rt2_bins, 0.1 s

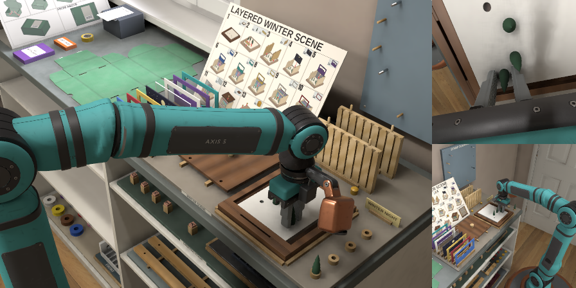R 561 -14 48, 0 0 -100, 96 29 0, 24. Base. Camera 61 -754 875, 33 74 -58, 91 -40 -1

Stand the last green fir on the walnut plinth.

0 129 122 134 128 128 128 199 128 128 128
